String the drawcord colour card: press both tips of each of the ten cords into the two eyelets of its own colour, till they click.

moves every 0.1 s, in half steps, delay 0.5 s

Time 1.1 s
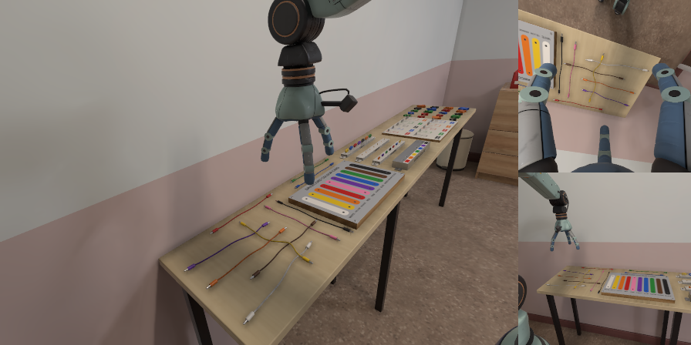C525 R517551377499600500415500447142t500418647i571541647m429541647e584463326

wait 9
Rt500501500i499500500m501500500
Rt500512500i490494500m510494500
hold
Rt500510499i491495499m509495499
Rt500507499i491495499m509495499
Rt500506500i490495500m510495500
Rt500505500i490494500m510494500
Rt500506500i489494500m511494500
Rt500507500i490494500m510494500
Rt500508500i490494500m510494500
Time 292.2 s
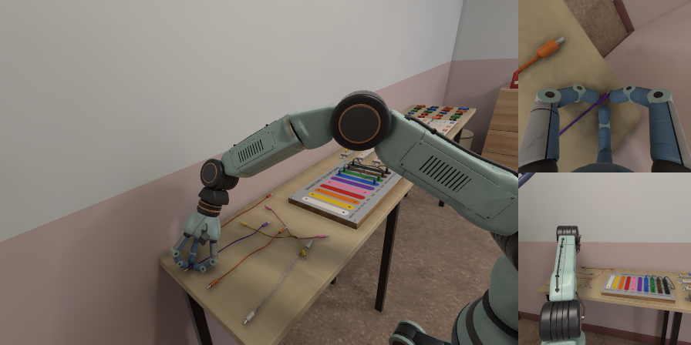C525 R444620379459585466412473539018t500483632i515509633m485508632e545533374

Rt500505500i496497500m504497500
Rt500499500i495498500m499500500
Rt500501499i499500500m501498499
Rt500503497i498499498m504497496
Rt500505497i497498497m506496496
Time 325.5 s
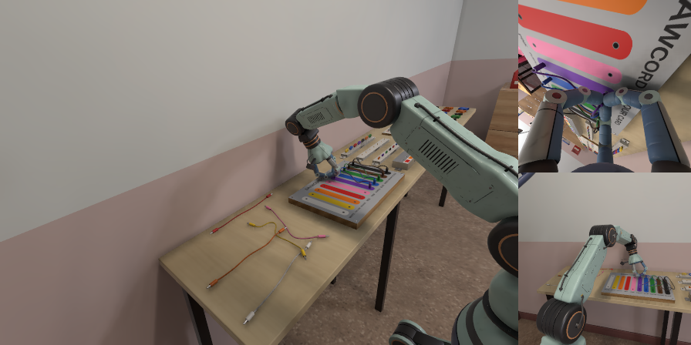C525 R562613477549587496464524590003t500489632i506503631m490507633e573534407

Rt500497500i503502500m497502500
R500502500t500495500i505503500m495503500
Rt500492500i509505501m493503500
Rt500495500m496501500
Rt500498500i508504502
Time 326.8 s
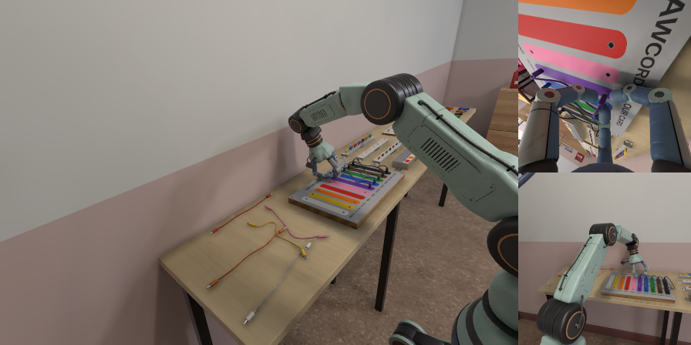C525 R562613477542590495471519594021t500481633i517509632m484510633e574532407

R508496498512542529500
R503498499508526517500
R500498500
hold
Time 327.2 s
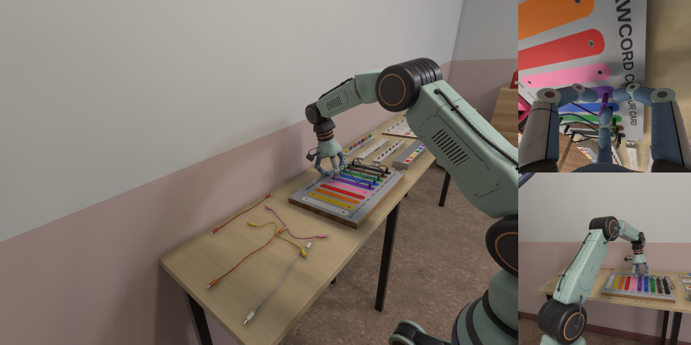C525 R563613477518598495502505600022t500481633i518511633m484509633e581524404

hold
hold
hold
R499500502t500505500i496497500m504497500
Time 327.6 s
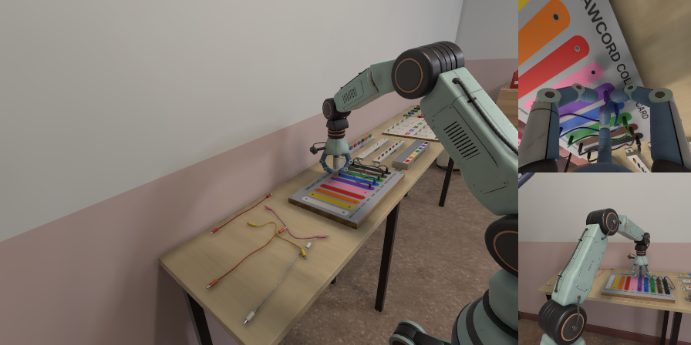C525 R563612476500600500526500597021t500481633i516509633m484509633e587517400

R499500504
R499500504i495497500m505497500
Rt500504500i495498500m505497500
R498500499t500504500i495498500m505497500
Rt500504500i495497500m505497500
R499502497t500500499i499499499m501500499
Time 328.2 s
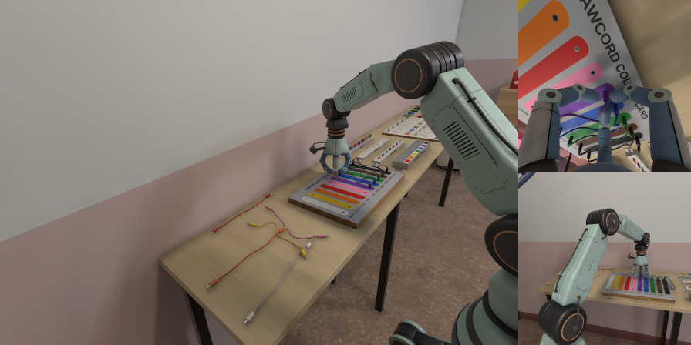C525 R563612477501600500526500597014t500485633i514508633m487508633e587517400

R499506497t500508495i489493492m511494492
R498510499t500515489i481488482m519489482
R498510499t500520485i476485475m524486475
R500512500t500519485
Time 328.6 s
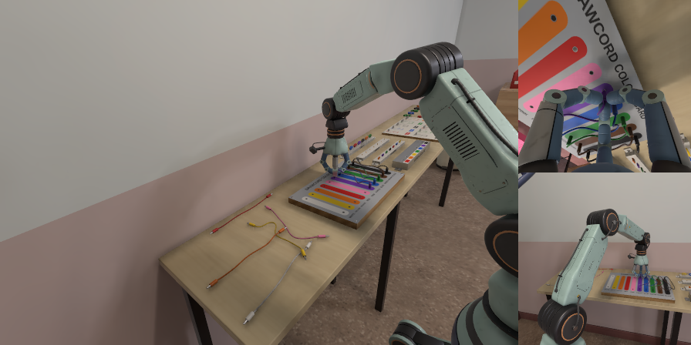C525 R563612477501600500526500597006t500489633i509506633m491505633e587518400

R500514500
R500516500
R500516500
R500516500
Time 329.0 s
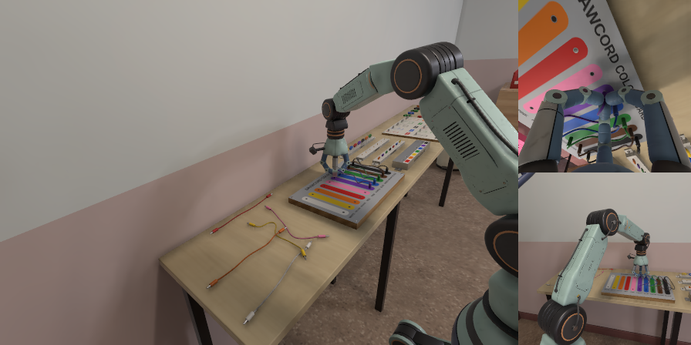C525 R563612477501600500526500597003t500490632i509505633m492504632e587517400

R498516499
hold
hold
R498510499t500516487i478487478m522487478
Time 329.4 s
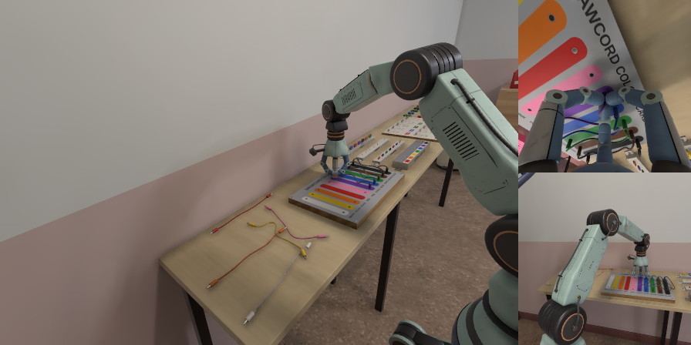C525 R563614477501600500526500597003t500490632i509506633m492505632e587518400

R498502499t500506494i489493489m510494489
R498500499t500494500i504501498m496502498
R498498499t500489501i509505500m490505500
R500492500t500488502i511505501m489506501
R500486500t500493501i508504502m491505502
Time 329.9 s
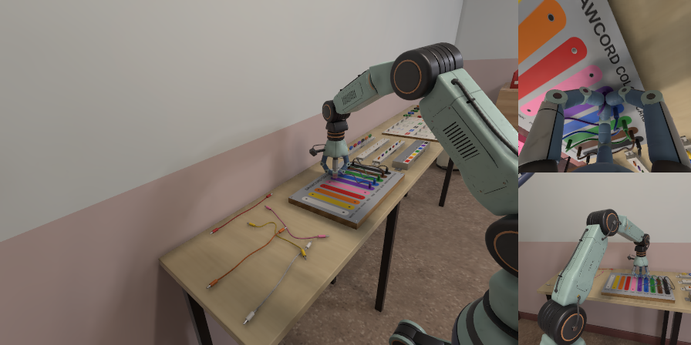C525 R563614477501600500526500597003t500490632i509506632m492505632e587518400

R500476500t500499500i503501501m497502501
R495464497502500501500
R480452487502500504500i499500500
R462446475506500506500
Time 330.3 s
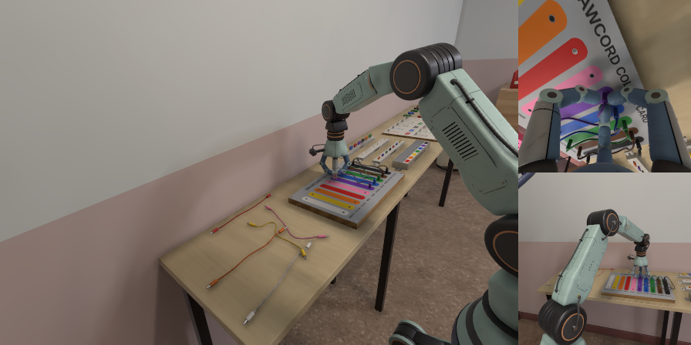C525 R563613477501600499526500597016t500483632i513508631m487508631e587518400

R435462457511500509500
R412482442514500514500
R401496432517500518500
R399500431518500519500
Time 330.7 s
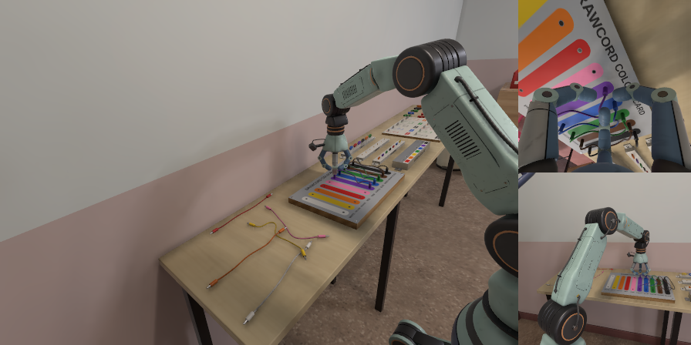C525 R561605475499600501526500597026t500479632i518510633m482511632e588515397

R400500429520500520500
R401500432519500522500
R401500432519500522500
R403502433519500522500
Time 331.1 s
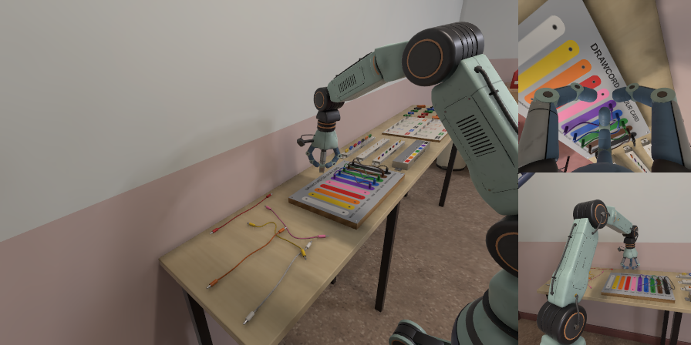C525 R546600466492599509526493596025t500480632i518510633m482511632e587509388

R411508439517500518500
R423516447513498516500
R443532463509498511500
R463542476506500509500
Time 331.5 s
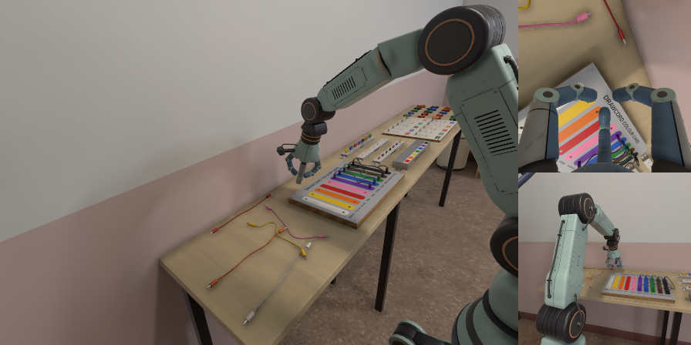C525 R523600451477594524528483594025t500480632i518510633m482511632e586503376

R482540488504500505500
R494530494502500504500
R499518497
hold
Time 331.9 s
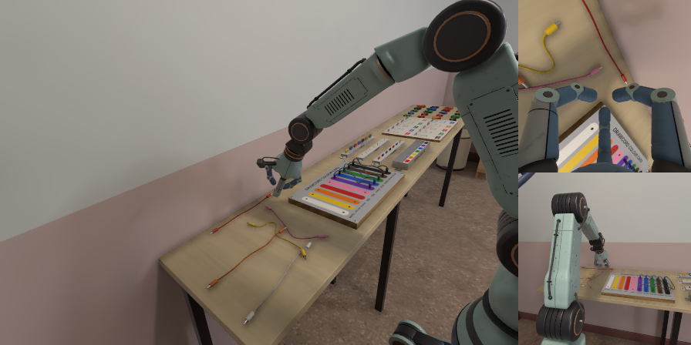C525 R503604439465587535530475592025t500480632i518510633m482511632e583502371

hold
hold
R493510510500504500500t500502499i497498498m503498498
R485524519501508498500t500509495i488493492m512493492
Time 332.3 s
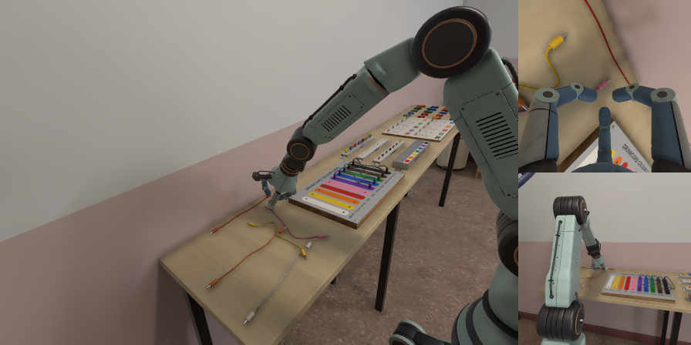C525 R501610437463585537531474591025t500480632i518510633m482511632e580504372

R480536523501512498500t500504498i495497497m505497497
R481540521500512500500t500510495i488493492m512493492
R490534512t500500501i500500502m500500502
R497524505502502501500t500496503i506503505m494503505
R502512501
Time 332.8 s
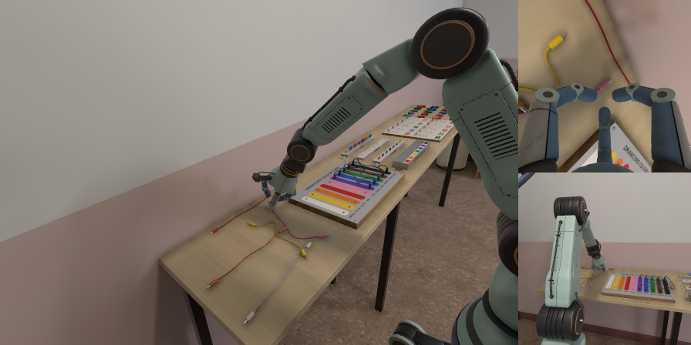C525 R500611438463585538532474591024t500480632i517510632m482510632e579505373

Rt500496503
Rm497502502
Rt500498502
Rt500505501i496498500m503499501
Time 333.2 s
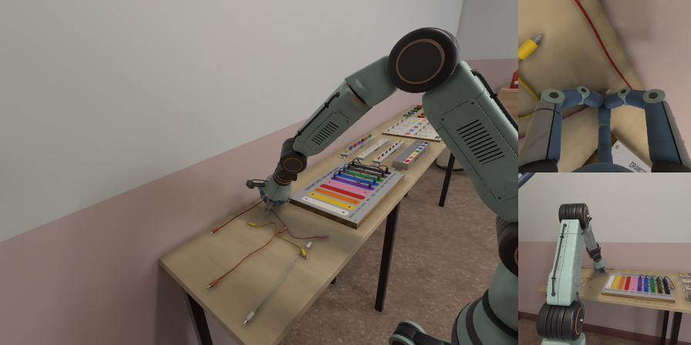C525 R497619442466585540539474588003t500489628i508504627m492504627e572510377

Rm503498501
Rt500505500m504497500
Rt500505500i496498500m504497500
R499502502t500504500i496498501m504497500
Rt500499500m500499500
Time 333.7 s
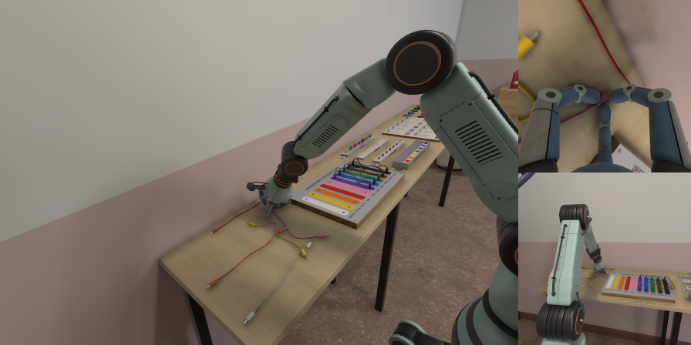C525 R497620442466585541539473588017t500484632i515508632m485509632e572511378

Rt500499499i498499500
Rt500504497i498499498m503497497
Rt500506497i496498497m506496496
hold
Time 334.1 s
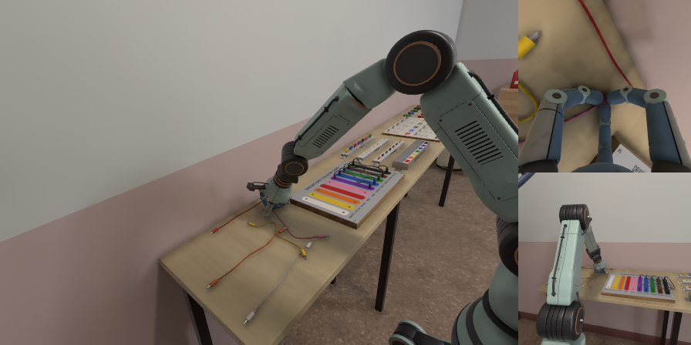C525 R497620442466585541539473588008t500489633i511506632m489507633e572511378

Ri497498498m506494495
Ri499499500m505494496
Rt500505496m506493495
hold
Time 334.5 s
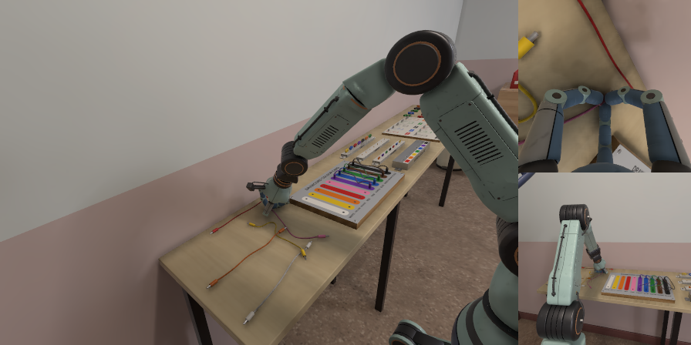C525 R497620442466585541539473588006t500489633i508505632m489507633e572511378

hold
R500494500t500508495i497499499m509491493
R500484500m508491492
R500476500t500506495i499500500m507492493
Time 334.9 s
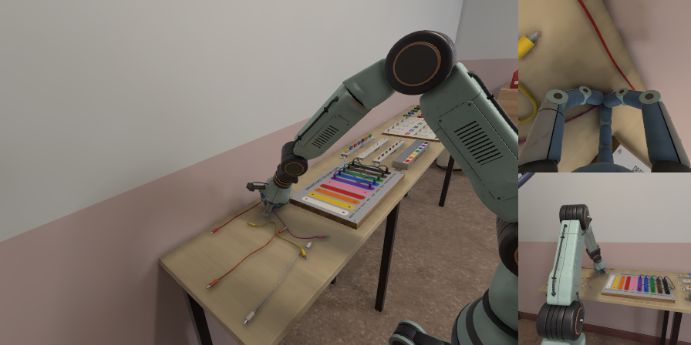C525 R497621442466585541539473588004t500490633i506503630m490508633e572511378

R500470500
R500462500t500506495i500500501
R500458500500502500500
R508456503495508504500
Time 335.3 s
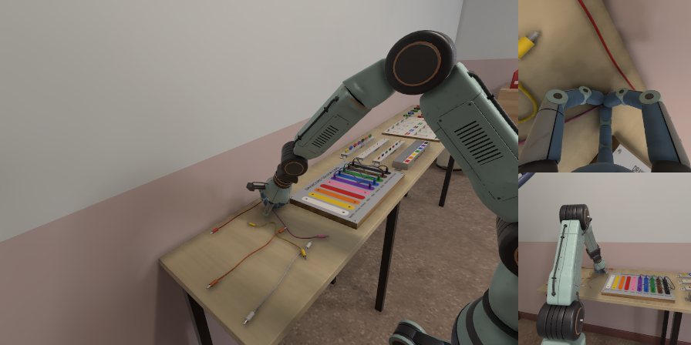C525 R497620442466585541539473588004t500490633i506503630m490508634e572511378

R516452505491516511500
R527436510481534521500
R534418513473550530500
R539406516464564536500t500507495m507491492
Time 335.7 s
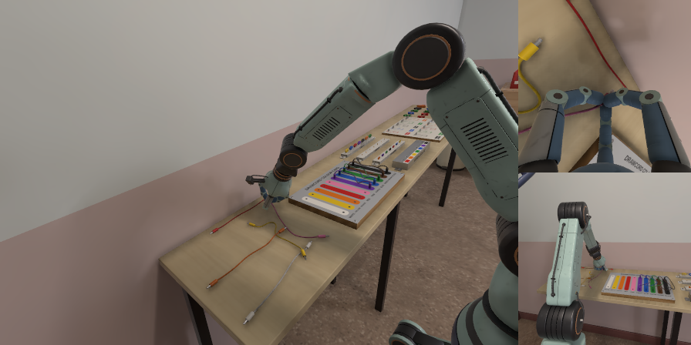C525 R497614442466585541539473588003t500490633i506503630m490508634e574508376

R541404515459572540500m508490491
R545412515455574542500t500508494i499500501
R550422519454574541500t500509493i498499500m509489490
R561438524450574539500
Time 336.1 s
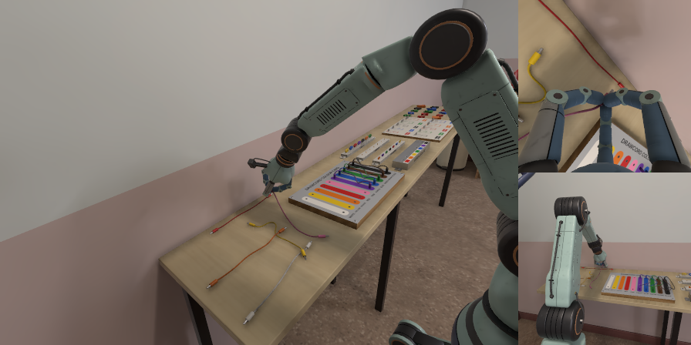C525 R500602443464585539553484583003t500490633i506503630m490508634e581504372

R570454525450572536500
R578470527448572535500
R583484531446572534500
R589494532443572532500
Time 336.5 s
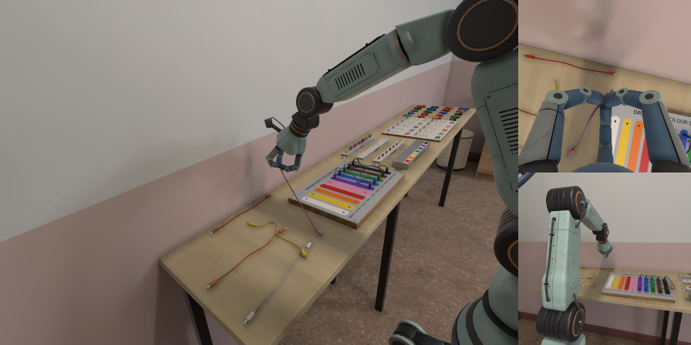C525 R509582446458584534586525545003t500490633i506504630m490507633e592498366

R592500532442572529500
R596502532444570527500
R601504533442568526500
R609512527444562523500i499499501
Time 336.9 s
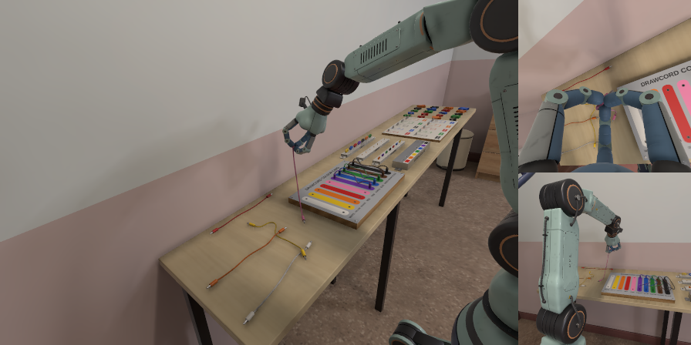C525 R524571451450582528581556480003t500490633i506504630m490507633e598495362

R613524515455550518500
R606538491475528510500
R598552471
R588560457498500499500
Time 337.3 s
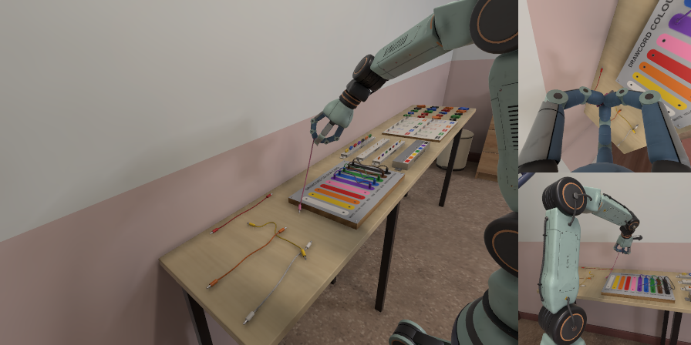C525 R544570458443580521540549423003t500490633i506504630m490507633e599495363

R584566450
R577570445
R566572448
R518566466
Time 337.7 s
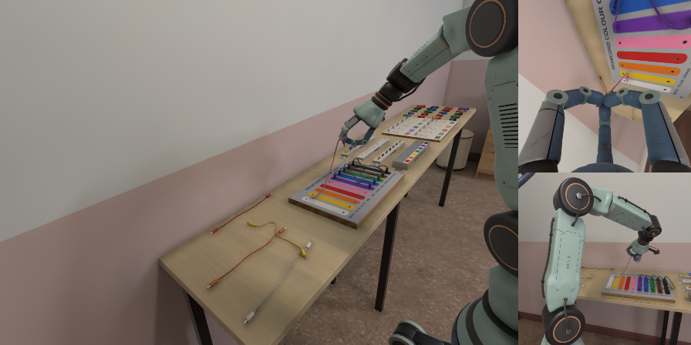C525 R568575460439577517502523403003t500490633i506504631m490506633e602496368

R467558485
R447552496i500499501m509492491
R455544504t500508494m508493492
R472536503t500508493m509492491
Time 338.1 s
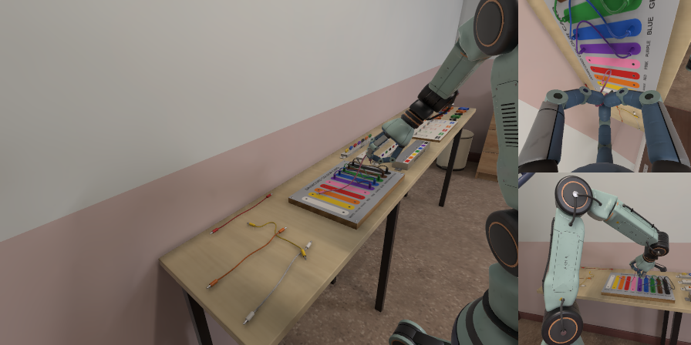C525 R587589450438577517501522403003t500490633i506504631m489506633e604496368

R490528501t500508494m508492492
R497516501t500507494i501500501m508493492
R500506500
hold
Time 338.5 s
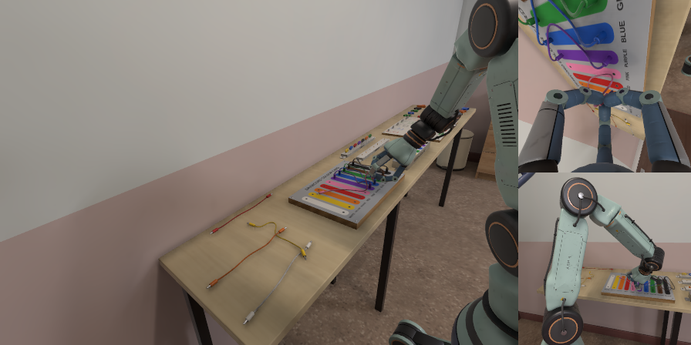C525 R584602446439577517502522403003t500490633i506504631m489506633e604497372

hold
hold
hold
hold
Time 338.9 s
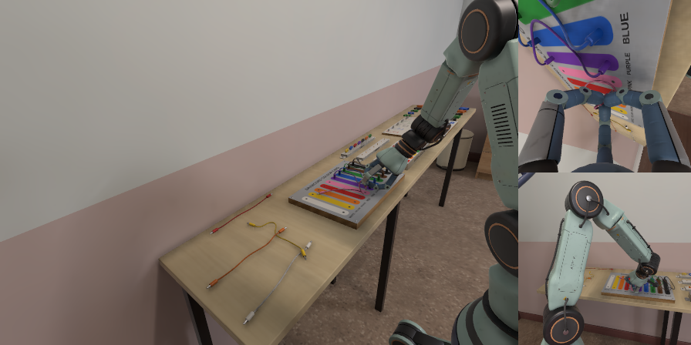C525 R580608446439577517502522402004t500490633i506504631m489506633e603498376

hold
hold
hold
hold
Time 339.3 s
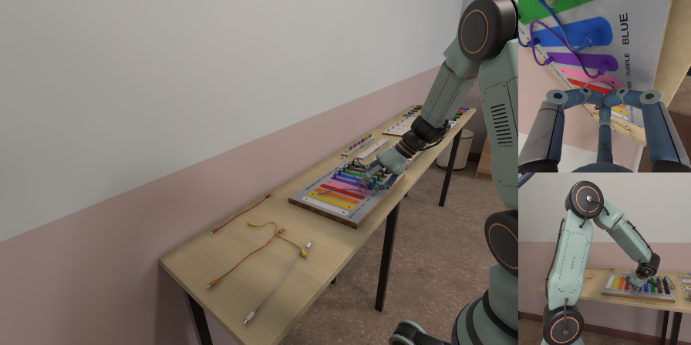C525 R580608446439577517502522402004t500490633i506504631m490507633e603498376

hold
hold
hold
hold
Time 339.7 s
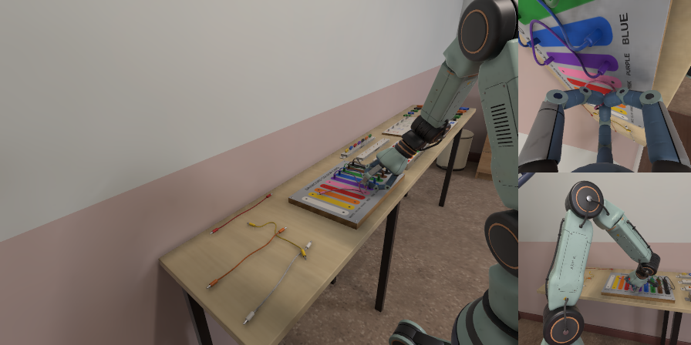C525 R580608446439577517502522403004t500490633i506504631m490507633e603498376

hold
hold
hold
hold
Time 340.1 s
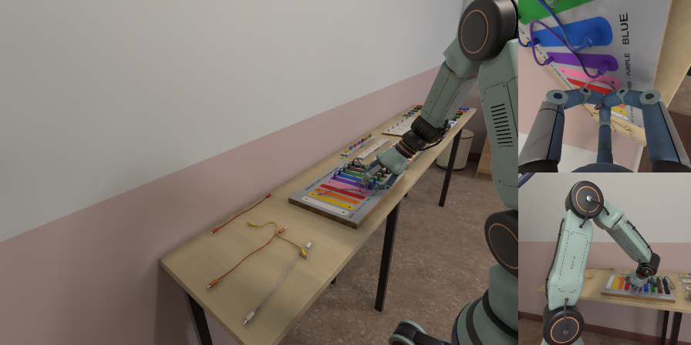C525 R580608446439577517502522403004t500490633i506504631m490507633e603498376

hold
hold
hold
hold
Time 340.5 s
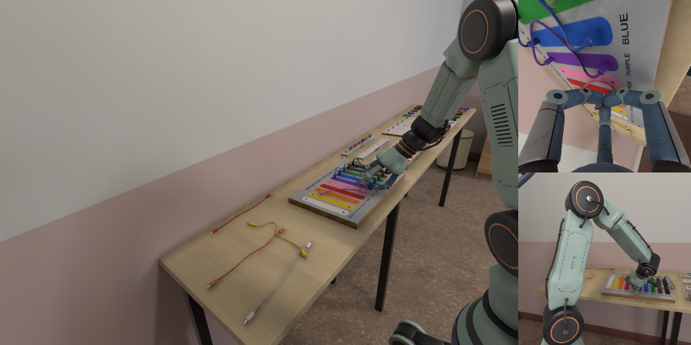C525 R580608446439577517502522403004t500490633i506504631m490507633e603498376

hold
hold
hold
hold
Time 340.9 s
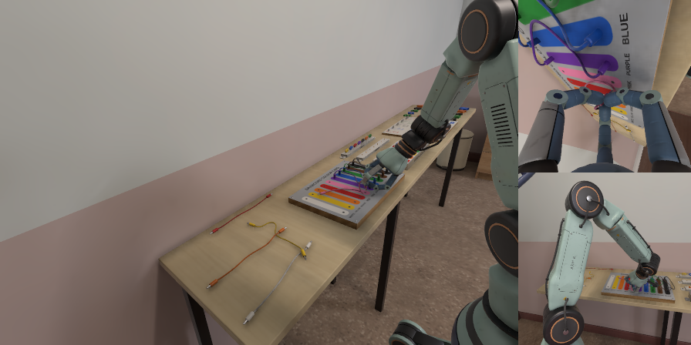C525 R580608446439577517502522403004t500490633i506504631m490507633e603498376

hold
hold
hold
R497510501509500494500
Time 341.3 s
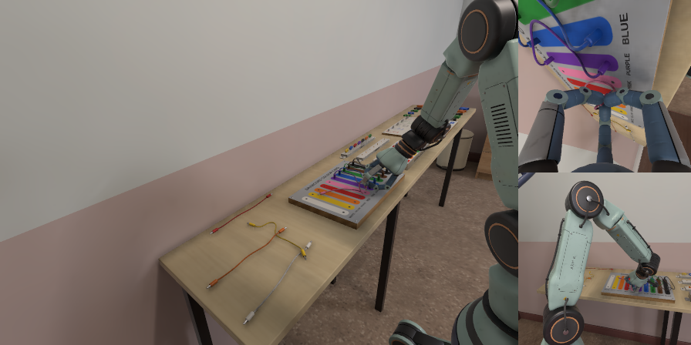C525 R580608446439577517502522403004t500490633i506504631m490507633e603498376

R496518499518500488500
R497516498513500492500
R498510499505500496500
R502506501
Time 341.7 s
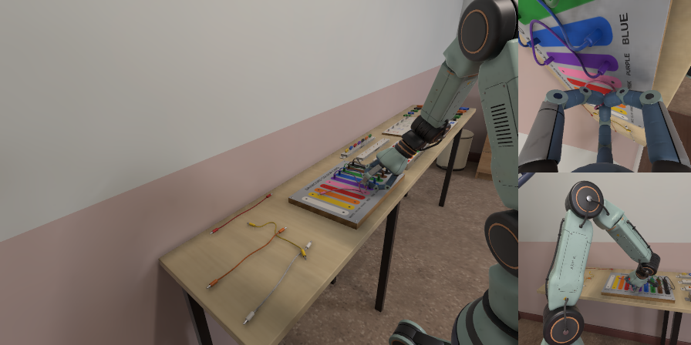C525 R580608446439577517502522403004t500490633i506504631m490507633e603498376

hold
Rt500509493i499499500m510493491
R500502500i498498500m511492490
hold
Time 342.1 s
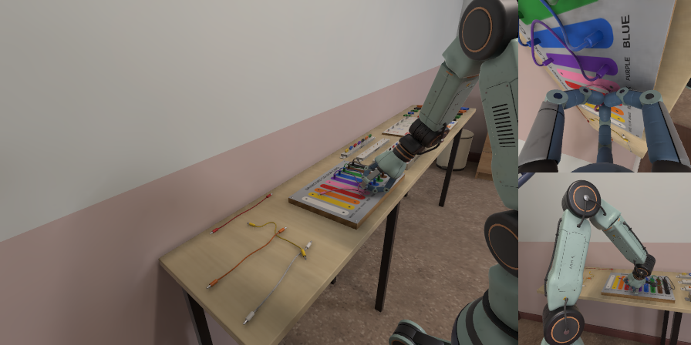C525 R580611446443579523503530405004t500490633i506504631m490507633e602498374

hold
hold
hold
hold
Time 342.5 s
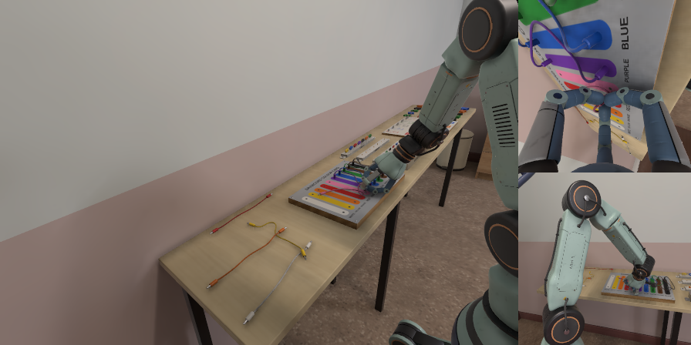C525 R580612446444579523503530405004t500490633i507504631m489507633e602498374

hold
hold
Rt500510492
R500500500
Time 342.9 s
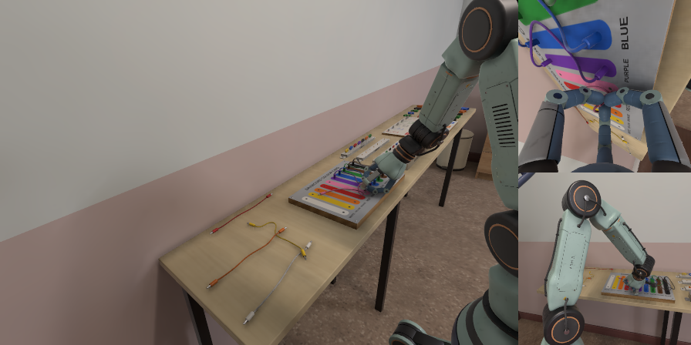C525 R580612446444579523503530405004t500490633i507504631m489506633e602498374

R500496500
R499494502506500499500
R498496506512500496500t500507495i499499501m508493493
R501500506512500496500
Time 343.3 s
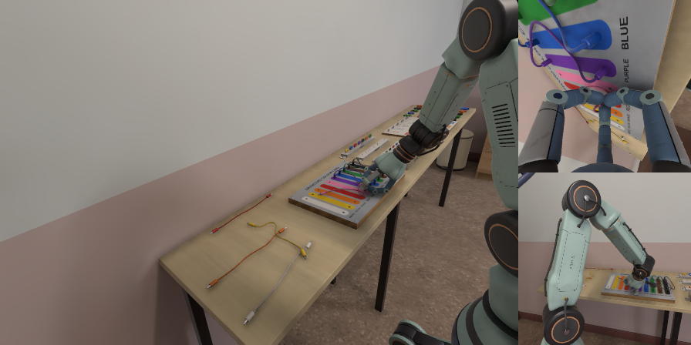C525 R580612446444579523503530405004t500490633i507504631m489506633e602498374

R501504503
R499506502503500499500
R500506500
R500504500
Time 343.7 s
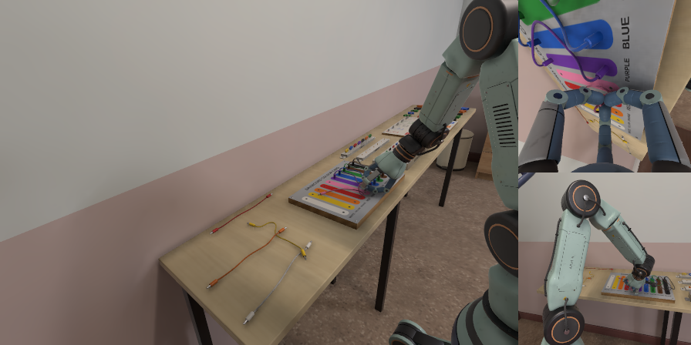C525 R580611447444579526504533406004t500490633i507504631m490507633e602497372

hold
hold
Rt500508493i499499500m510493491
Rt500509493i498499500
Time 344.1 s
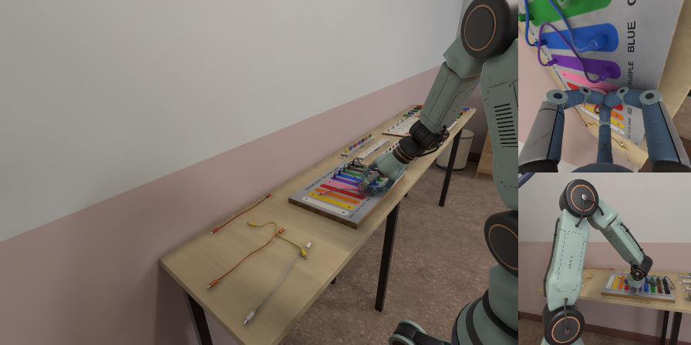C525 R580612447446579529504537407004t500490633i507504631m490507633e602497372

Rt500507494i499500500m509494492
hold
Rm509493492
hold
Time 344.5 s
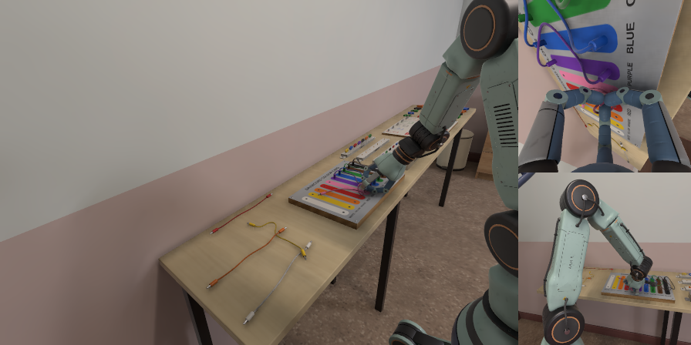C525 R580612447446579529504537407004t500490633i507504631m489507633e602497373

hold
R503500499498500499500
R504500498499500497500
R504502498
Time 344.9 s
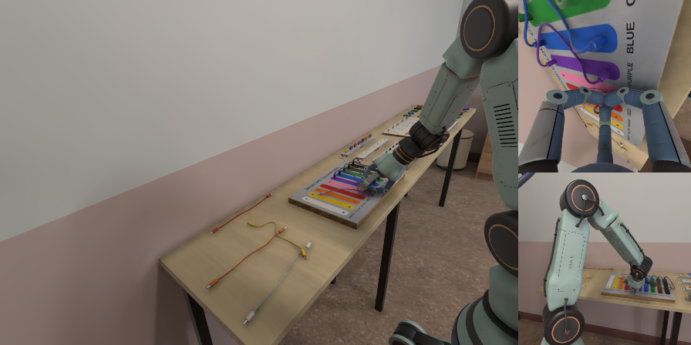C525 R580612447446579529504537407004t500490633i507504631m490507633e602497373

R504502498
R506502499498500499500
Rt500509494i498498500m510492491
R504502501499502494500t500509493i497498499m511491490
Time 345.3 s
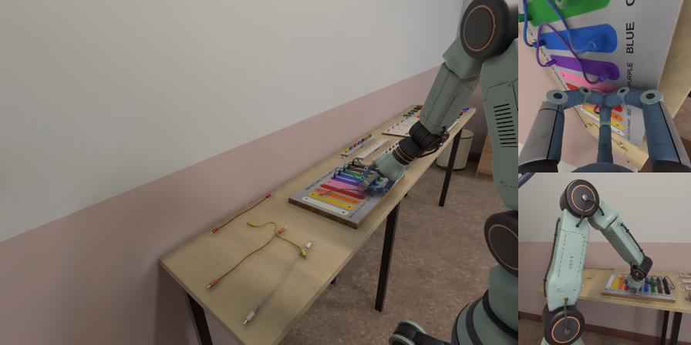C525 R580612447446579529504537407004t500490633i507504631m490507633e602497373

R503502502498502492500
R500504500497500491500
R499504497496500492500
R499504497497502493500
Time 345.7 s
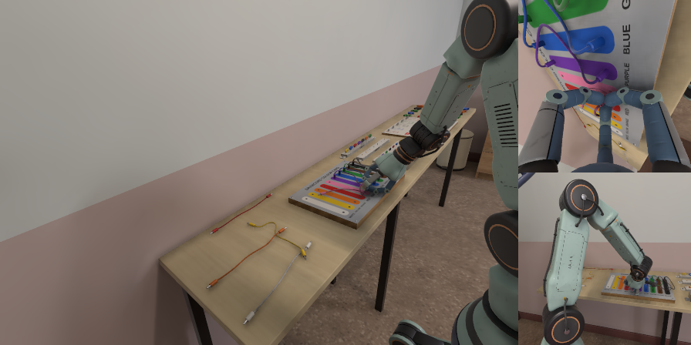C525 R581612447447580529505537407004t500490632i507504631m490507633e602497372

R500502500497502493500
R499504502497500493500
R501504503499500494500
R503502502499500494500t500508494i500499500m509491491
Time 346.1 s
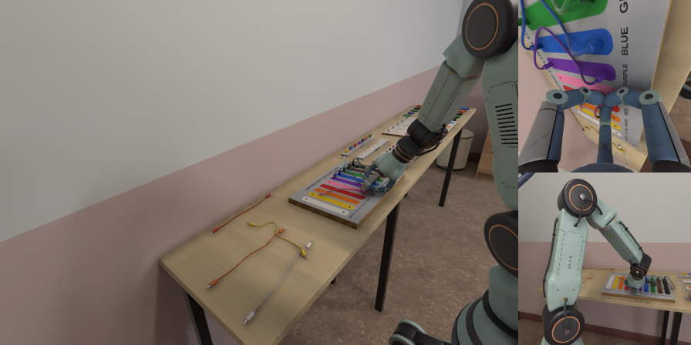C525 R581612447451582528506535406004t500490632i506504632m490507633e602497371

R502502501499500494500t500507496i495497495m509493493
R500502500498500496500m510492493
Ri494497495
Ri495497496
